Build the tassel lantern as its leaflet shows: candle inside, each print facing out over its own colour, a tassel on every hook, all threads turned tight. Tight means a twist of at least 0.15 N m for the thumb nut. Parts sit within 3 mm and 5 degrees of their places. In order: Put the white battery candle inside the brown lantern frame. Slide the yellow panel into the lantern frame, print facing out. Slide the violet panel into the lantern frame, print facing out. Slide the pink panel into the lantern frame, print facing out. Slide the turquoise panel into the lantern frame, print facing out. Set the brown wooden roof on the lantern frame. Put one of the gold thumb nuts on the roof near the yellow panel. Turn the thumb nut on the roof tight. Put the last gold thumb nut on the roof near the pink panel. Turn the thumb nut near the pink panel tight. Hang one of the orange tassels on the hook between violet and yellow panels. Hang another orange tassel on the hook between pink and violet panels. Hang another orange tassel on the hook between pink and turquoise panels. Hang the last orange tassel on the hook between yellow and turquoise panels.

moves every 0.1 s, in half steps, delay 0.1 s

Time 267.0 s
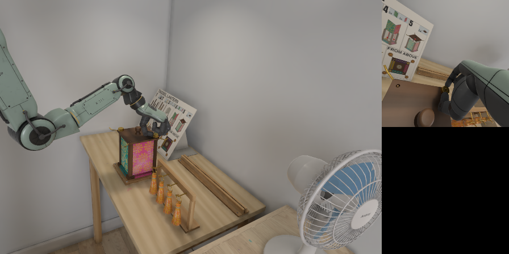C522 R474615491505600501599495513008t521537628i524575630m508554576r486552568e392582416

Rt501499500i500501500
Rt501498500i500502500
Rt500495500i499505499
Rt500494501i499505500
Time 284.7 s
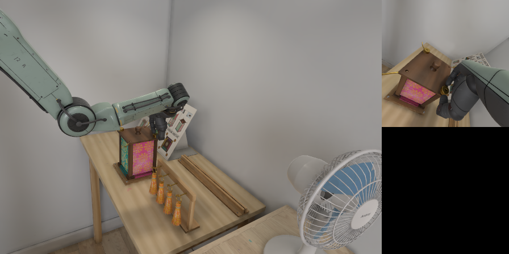C522 R475614492498600504448496585017t522530629i523581630m508552589r486548579e423569423

R500502502498450502500t500511500i501490501
R500500500498478500500t500500499i500499499
Rt500500499i500499498m500500498r500501498
R500500498500500500500t501502497i501497496m500500496r500500496
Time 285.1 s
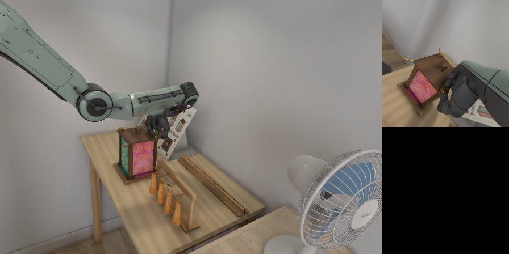C522 R475615493497600503421496561008t522537629i523576632m508552589r486548579e432561430

Ri501496498
R500500500t501505498i501495498m500500496r500500497
R500500500500518500500t500503499i501496499m500500496r500500497
R502500498500546500500t500501500i500498500m500500496r500500497
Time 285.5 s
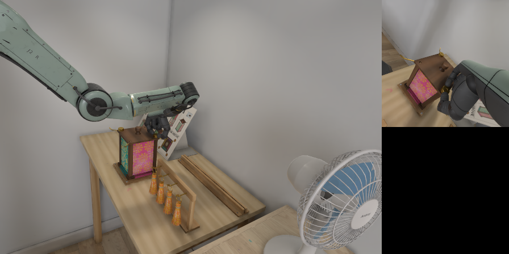C522 R474615493497600503421496561008t523537627i524575629m508552585r486548575e432561430

R500500498500564500500m500500496r500501497
R500500498500570500500t500502500i500497500m500500496r500501497
R500500498500570500500i500497499r500501497
R500502498502570498500t500504499i500496498m500501497r500501497
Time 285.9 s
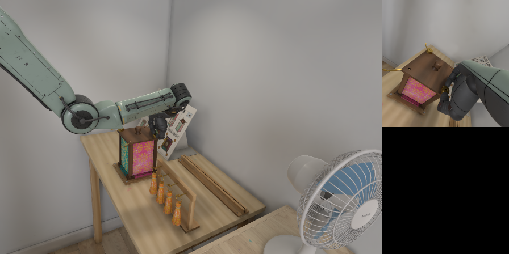C522 R475615492498600503453496588008t522537628i524576630m508552580r486549571e422570422

R500502498502568498500i501496498
R500500498500568500500m500501498r500501498
R500502498500568500500t501505499i501495499r500502499
R500502498500568498500
